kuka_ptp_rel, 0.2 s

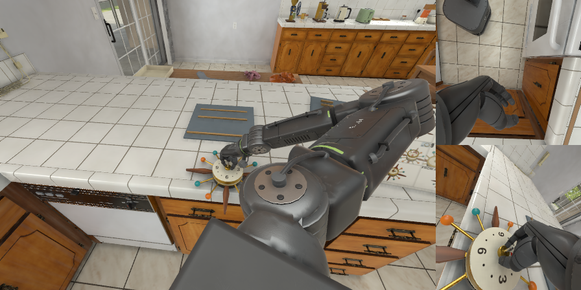R joints 72 121 -111 124 51 -20 35, 271 -493 70, 0 0 -100, 99 -15 0, 9, tips 11 24 104, 13 55 105, 6 37 59, -8 33 53, -18 34 48. L joints 11 97 -30 83 73 -62 -110, 382 714 170, 28 85 -44, 16 41 90, 21, tips 10 -18 104, 17 -47 105, 0 -56 107, -8 -34 51, -18 -31 46. Torso joints 849. Base. Head -62 43. Camera 91 -73 604, 35 -64 -68, -88 -47 0

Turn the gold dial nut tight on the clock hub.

R: GRIP(12.2)
R: SET_thumb({thumb_x -0.9, thumb_y -8.7, thumb_z 1.5})
R: SET_index({index_x -1.1, index_y 8.8, index_z 1.5})
L: GRIP(21.0)
